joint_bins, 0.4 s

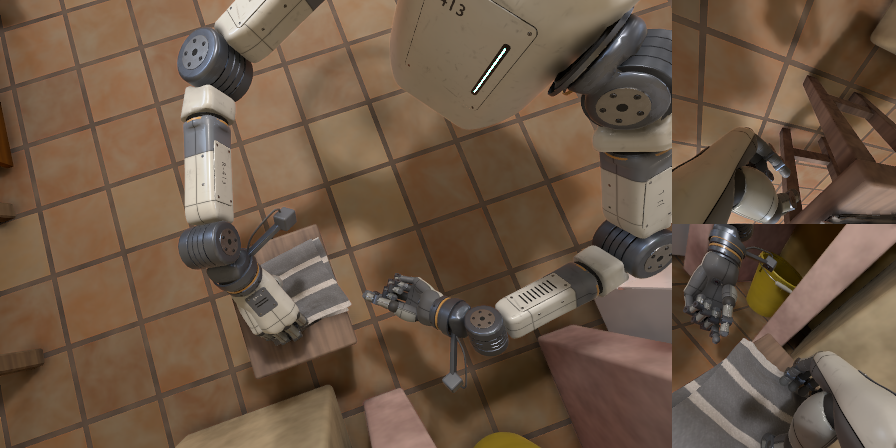R joints 64 23 -67 72 -96 59 146, 519 0 328, 2 4 -100, 32 95 4, 60, tips 15 9 124, 21 84 126, 4 84 125, -13 85 122, -28 86 110. L joints 12 49 -29 99 87 -61 131, 418 120 269, 37 -92 -16, 22 -9 97, 7, tips 15 -31 124, 16 -62 125, 6 -44 74, -10 -40 66, -21 -39 59. Torso joints 14. Camera 431 51 977, -12 -10 -99, -60 80 -1

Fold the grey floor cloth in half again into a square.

128 126 129 122 130 128 123 160 128 128 128 128 128 128 128 128 128 128 128 128 128 128 128 128 128 128 128 128 128 128 18 128 128 128 128 128 128 128 128 128 128 128 128 128 128 128 128
